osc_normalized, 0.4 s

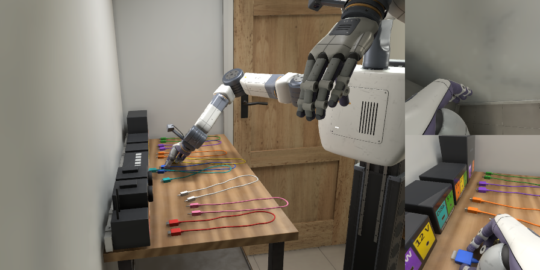R 369 -680 14, 46 -35 -82, -60 -80 0, 12, tips 16 24 124, 16 59 126, 6 44 74, -10 40 66, -21 39 59. L 601 171 433, 0 0 -100, -100 0 0, 96, tips 15 12 123, 21 -106 124, 4 -106 125, -13 -107 122, -28 -104 102. Base. Camera 1104 463 551, -61 -74 -29, -77 64 -2

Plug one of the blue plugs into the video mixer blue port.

[-0.003, 0.003, 0.061, 0.000, 0.000, 0.000, 1.00, 0.012, 0.153, -0.044, 0.027, -0.123, -0.056, 0.001, -0.001, -0.015, 0.000, 0.000, -0.017, 0.006, 0.001, -0.016, 0.000, 0.000, 0.000, 0.000, 0.000, 0.000, -1.00, 0.000, 0.000, 0.000, 0.000, 0.000, 0.000, 0.000, 0.000, 0.000, 0.000, 0.000, 0.000, 0.000, 0.000, 0.000, 0.000, 0.000, 0.000]
